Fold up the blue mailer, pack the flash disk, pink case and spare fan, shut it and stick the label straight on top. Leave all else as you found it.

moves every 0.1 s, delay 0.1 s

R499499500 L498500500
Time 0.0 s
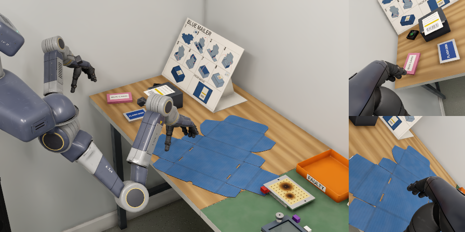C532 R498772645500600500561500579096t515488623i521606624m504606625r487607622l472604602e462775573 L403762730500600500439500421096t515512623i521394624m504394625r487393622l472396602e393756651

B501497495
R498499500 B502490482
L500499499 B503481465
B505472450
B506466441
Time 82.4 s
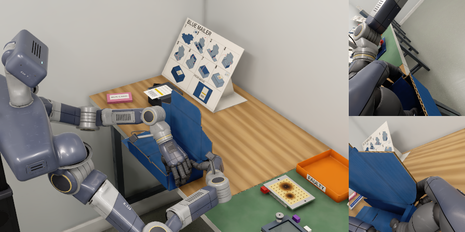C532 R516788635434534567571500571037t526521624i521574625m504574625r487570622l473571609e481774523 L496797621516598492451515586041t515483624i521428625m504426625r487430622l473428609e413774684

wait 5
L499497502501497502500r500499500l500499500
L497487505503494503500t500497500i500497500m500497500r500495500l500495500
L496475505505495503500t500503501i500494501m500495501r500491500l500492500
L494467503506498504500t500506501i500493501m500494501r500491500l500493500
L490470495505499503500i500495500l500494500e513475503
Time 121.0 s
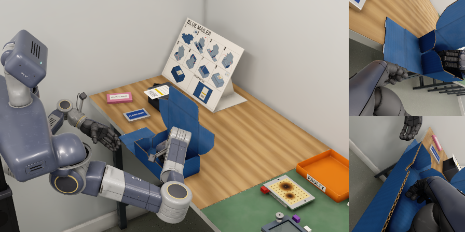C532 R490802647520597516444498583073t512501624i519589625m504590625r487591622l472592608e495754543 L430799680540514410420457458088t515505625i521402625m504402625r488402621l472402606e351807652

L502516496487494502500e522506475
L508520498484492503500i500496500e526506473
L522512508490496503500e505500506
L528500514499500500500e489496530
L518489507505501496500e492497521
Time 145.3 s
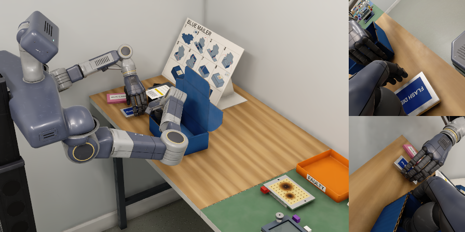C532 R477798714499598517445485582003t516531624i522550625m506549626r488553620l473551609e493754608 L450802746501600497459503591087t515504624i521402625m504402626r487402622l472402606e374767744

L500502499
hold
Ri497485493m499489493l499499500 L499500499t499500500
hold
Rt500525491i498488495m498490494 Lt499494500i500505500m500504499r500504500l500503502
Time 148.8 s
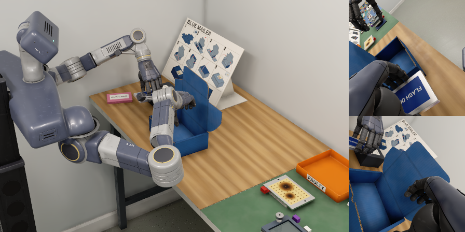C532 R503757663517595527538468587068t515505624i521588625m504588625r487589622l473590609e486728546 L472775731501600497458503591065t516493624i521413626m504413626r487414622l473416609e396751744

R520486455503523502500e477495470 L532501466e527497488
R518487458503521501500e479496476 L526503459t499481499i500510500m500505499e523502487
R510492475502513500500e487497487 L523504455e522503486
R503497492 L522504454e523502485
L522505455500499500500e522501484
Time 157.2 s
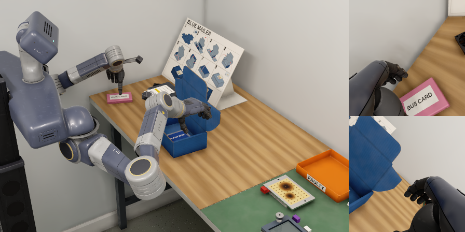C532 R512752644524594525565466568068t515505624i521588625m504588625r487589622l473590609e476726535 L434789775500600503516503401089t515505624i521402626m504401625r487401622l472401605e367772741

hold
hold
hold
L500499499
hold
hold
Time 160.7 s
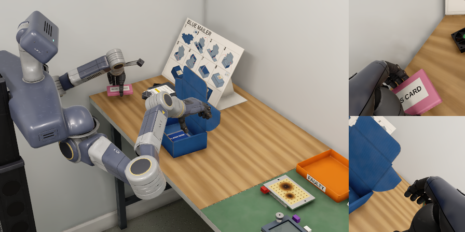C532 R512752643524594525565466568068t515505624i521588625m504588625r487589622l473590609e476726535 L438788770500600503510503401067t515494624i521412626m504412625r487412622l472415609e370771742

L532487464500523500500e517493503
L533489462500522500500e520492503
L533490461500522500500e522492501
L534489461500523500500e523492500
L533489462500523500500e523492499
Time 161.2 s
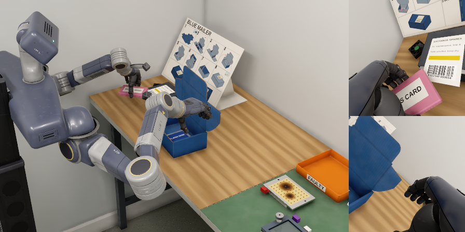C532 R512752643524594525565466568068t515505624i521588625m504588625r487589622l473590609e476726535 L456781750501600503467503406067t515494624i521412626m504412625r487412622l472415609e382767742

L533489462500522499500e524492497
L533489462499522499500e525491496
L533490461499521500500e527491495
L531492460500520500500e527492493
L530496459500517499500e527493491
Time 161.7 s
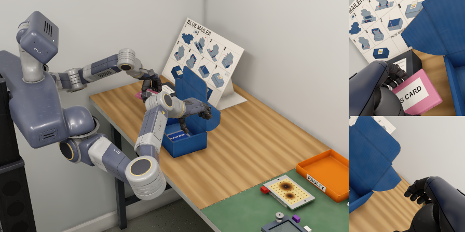C532 R512752643524594525565466568068t515505624i521588625m504588625r487589622l473590609e476726535 L475776729501600502431503427067t515494624i521412626m504412625r487412622l472415609e396762740

L528500457500512499500e528495488
L526503456500510500500e530496484
L526504456500509500500e529495483
L526504456500509499500t499482499m501505499r501503500
L526504455499510499500
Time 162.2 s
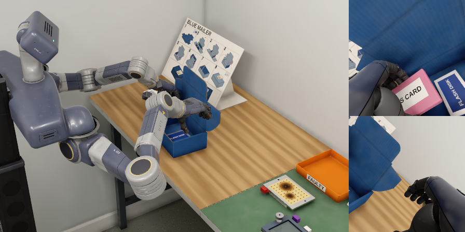C532 R512752643524594525565466568068t515505624i521588625m504588625r487589622l473590609e476726535 L491777705502600502417503445067t515494624i521412626m504412625r487412622l472415609e412759731

L519503466499507500500
L508501484500503500500
hold
L498499502500500499500
hold
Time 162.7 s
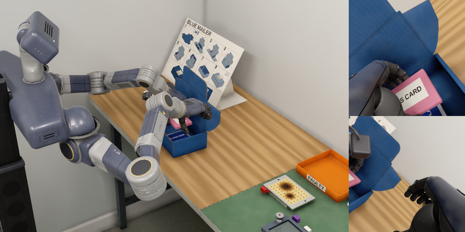C532 R512752643524594525565466568068t515505624i521588625m504588625r487589622l473590609e476726535 L498778693502600502412503452067t515494624i521412626m504412625r488412622l472415609e418759726

L498510502
L498529504500502500500e488515504
L498540504e485520503
L498539503e487520500
L498530501
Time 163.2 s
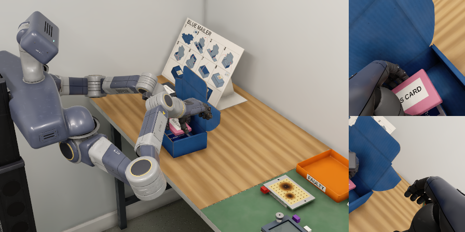C532 R512752643524594525565466568068t515505624i521588625m504588625r487589622l473590609e476726535 L498791694502600502411503454067t515494624i521412626m504412625r488412622l472415609e413766727

L499518500
L499508500
hold
hold
Lt500491500i500504500m500503500r500502500
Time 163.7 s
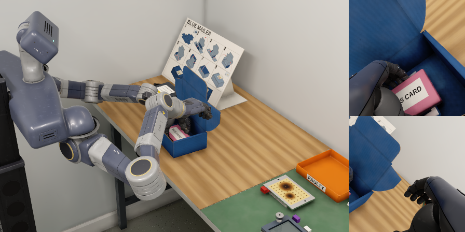C532 R512752643524594525565466568068t515505624i521588625m504588625r487589622l473590609e476726535 L498798694502600502411503454068t515494624i521412626m504412625r488412622l472415609e411769726

L499501500t499500500i500501500m500501500r500501500
Lt500502500i500499500m500498500r500498500l500498500
Lt500503500i500497500m500497500r500497500l501499500
Lt500503500i500496500m500496500r500496500l500496500
Lt500508500i500492500m500492500r500492500l500494499
Lt501510500i500493500m500492500r500492500l500492497
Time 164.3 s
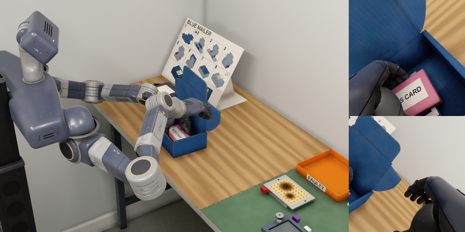C532 R512752643524594525565466568068t515505624i521588625m504588625r487589622l473590609e476726535 L498799694502600502411502454075t514498624i521408626m504408625r488408622l473410609e412769726

Lt501509500l500491496
Li500498500m500498500
Lt500501500l499495498
Lt500497500
hold
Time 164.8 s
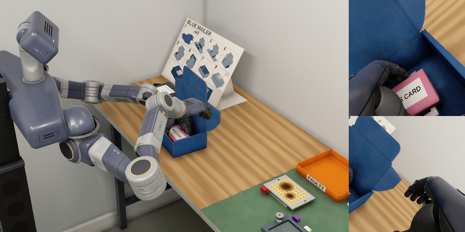C532 R512752643524594525565466568068t515505624i521588625m504588625r487589622l473590609e476726535 L498799694502600502411503454092t515507624i522401626m504401625r488401622l473402605e411769726

L498485500
L497459500
L495446503e511474506
L491449508500498500500e507473509
L484463522500495500500e496483512
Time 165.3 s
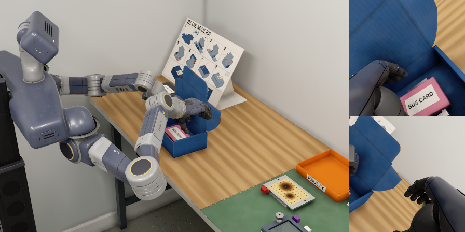C532 R512752643524594525565466568068t515505624i521588625m504588625r487589622l473590609e476726535 L496779696503600502412503453090t515506624i522401626m504401625r488401622l472401605e415760729

L476481539500491500500e481496518
L471494550499487500500e472503520
L469499554499486500500e468506519
L469499554500487500500e467506517
L469499553501487500500e467505515
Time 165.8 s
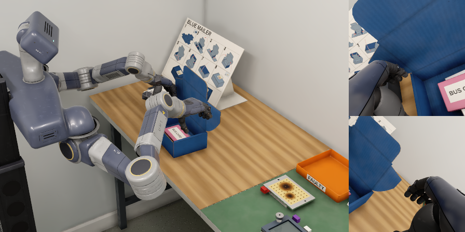C532 R512752643524594525565466568068t515505624i521588625m504588625r487589622l473590609e476726535 L483774719503600501423503436090t515506624i522401626m504401625r488401622l472401605e404760737

L469499553501487500500e468504512
L470499553500487501500e469503510
L477500554500486501500e476500508
L489501556500485500500e487497505
L501502557500484500500e499493503
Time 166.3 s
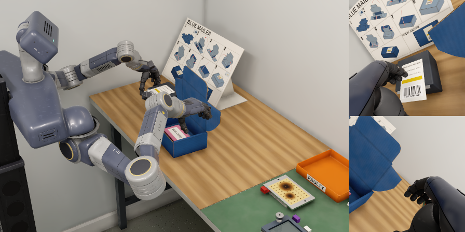C532 R512752643524594525565466568068t515505624i521588625m504588625r487589622l473590609e476726535 L469774749502600502442503418090t515506624i522401626m504401625r488401622l472401605e386762744

L509503558501484500500e509488502
L514503558501484500500e517486500
L515503558501483499500e523484498
L515507556501483499500e526482496
L514514554501484500500
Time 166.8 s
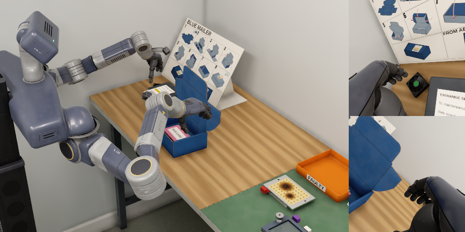C532 R512752643524594525565466568068t515505624i521588625m504588625r487589622l473590609e476726535 L475777785500600502474502404090t515506624i522401626m504401625r488401622l472401605e395753744

L511515542501488500500
L506507520
hold
L500498498
L499500498501500499500
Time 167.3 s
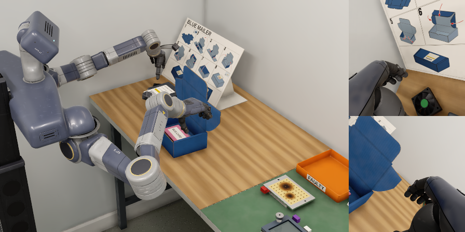C532 R512752643524594525565466568068t515505624i521588625m504588625r487589622l473590609e476726535 L478781796500600502484502401090t515506624i522401626m504401625r488401622l472401605e402749741

hold
hold
hold
L500513499500499500500t500496500i499502500m500503500r500502500l500503501
L499528500500498500500t500494500i499504500m500505500r500504500l500504502
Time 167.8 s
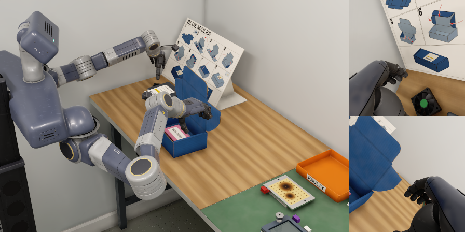C532 R512752643524594525565466568068t515505624i521588625m504588625r487589622l473590609e476726535 L479784796501600503485503401088t515504624i521402626m504402625r488401622l472402606e401751741

L499534500500498500500m500505500l500502501
L499532500500498500500i500503500r500504500l500502501
L499528499t500497500i501500500m500501500r500502500
L499523499t500492501i500503500m500502500
L499514499t499500500i500502500m500501500
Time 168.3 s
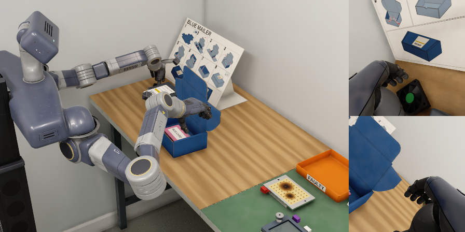C532 R512752643524594525565466568068t515505624i521588625m504588625r487589622l473590609e476726535 L479800796500600503487503401077t515498624i521406626m504406625r488406622l473405607e401758739

L499506499t500502500
L499502499
Lt500503500
hold
Lt500503500
Lt500498500i500502500m500504500r500503500l500504501
Lt500490500i500510500m500512500r500511500l500511502
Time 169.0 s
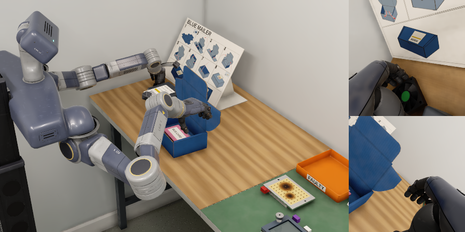C532 R512752643524594525565466568068t515505624i521588625m504588625r487589622l473590609e476726535 L479802796500600503487503401075t515498625i521408626m504408625r488407622l473407608e401759738

Li500510500m500512500r500511500l500508501
Lt500489500i500510500m500505500r500509500l500506500
Lt500497500i500504500m500503500l500503500
Lt500501500i500503500
Lt501495500r500505500l500505500
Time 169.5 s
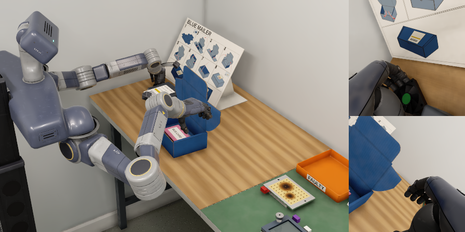C532 R512752643524594525565466568068t515505624i521588625m504588625r487589622l473590609e476726535 L479802796500600502487502401058t515493625i521419626m504419625r488419622l473418609e402759738

Lt501487499i500505499m500503499
Lt501481499i500507499m500504499
hold
Lt501480498i500509499m500506499r500503499l500503500
hold
L499500501t500481498
L499495501r500502500e500495502
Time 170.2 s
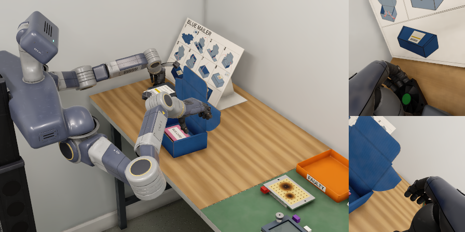C532 R512752643524594525565466568068t515505624i521588625m504588625r487589622l473590609e476726535 L479802796500600502487502401055t515491625i521421625m504421625r488421622l473424609e401759738

L499486500e500492503
L499467499e502485504
L498452497e502479505
L496450491500502500500
L494457482500505500500
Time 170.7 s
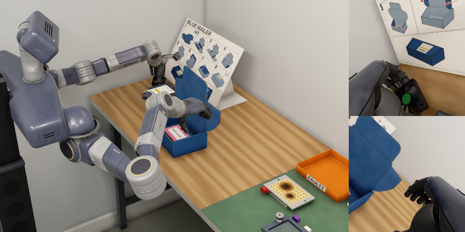C532 R512752644524594525565466568068t515505624i521588625m504588625r487589622l473590609e476726535 L479790796500600503487503401055t515491625i521421625m504421625r488421622l473425609e401753741

L491470468500509500500
L487483456500513500500
L485492449500515500500e477515505
L485496447499516500500e479514503
L486498447499516501500e484514501
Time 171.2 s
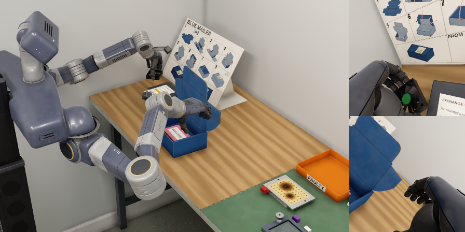C532 R512752643524594525565466568068t515505624i521588625m504588625r487589622l473590609e476726535 L473775774502600504466504406055t515491625i521421625m504421625r488421622l473425609e389757744

L487498447499515501500e488513499
L491499448499516500500t499481498i500510499e493511498
L497499448499517500500e499508497
L507501449499518501500e509505495
L518502450500518501500e518501494
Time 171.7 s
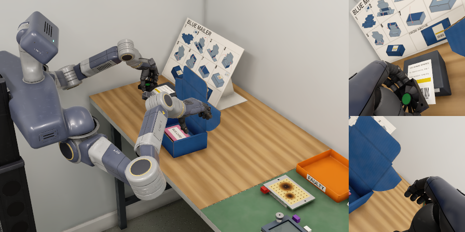C532 R512752643524594525565466568068t515505624i521588625m504588625r487589622l473590609e476726535 L469774745502600503439504421055t515491624i521421625m504421625r488421622l473425609e387762743

L524502451500518500500e523499493
L525501453499516500500e525499491
L525503453499513500500e529498488
L526504453500509500500e531497486
L526504453500508500500e532496484
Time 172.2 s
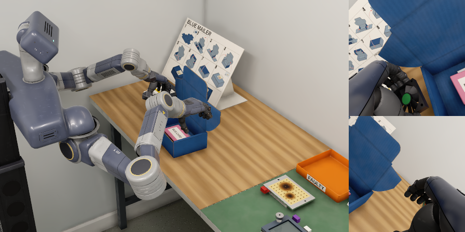C532 R512752643524594525565466568068t515505624i521588625m504588625r487589622l473590609e476726535 L483776719502600502419503442055t515491624i521421625m504421625r488421622l473425609e402761737

L526504454500508499500e531495482
L526504454500507499500e530495480
L523504457499507500500e528495479
L513502474
L503500492500501499500
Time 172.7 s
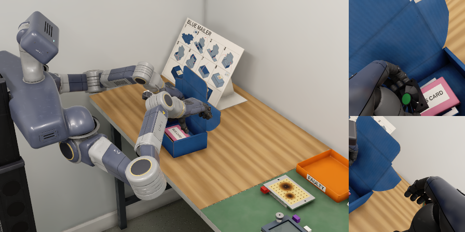C532 R512752643524594525565466568068t515505624i521588625m504588625r487589622l473590609e476726535 L497778694502600501411502454055t515491624i521421625m504421625r488421622l473425609e417758728

hold
hold
hold
hold
L499499501
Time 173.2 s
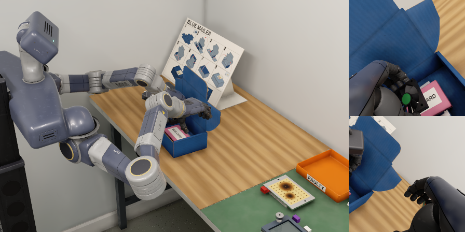C532 R512752643524594525565466568068t515505624i521588625m504588625r487589622l473590609e476726535 L497778694503600502411503454055t515491624i521421625m504421625r488421622l473425609e417759728

hold
hold
hold
L500513501
L502527502
L501533502
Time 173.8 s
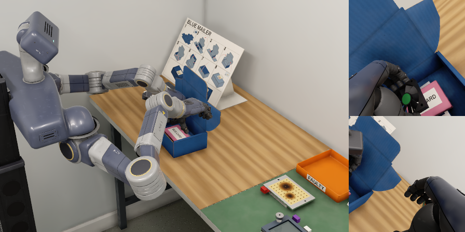C532 R512752643524594525565466568068t515505624i521588625m504588625r487589622l473590609e476726535 L498782694502600502411503454055t515491624i521421625m504421625r488421622l473425609e415762727

L499532501
L498524500
L498513500e496504500
L498505500
hold
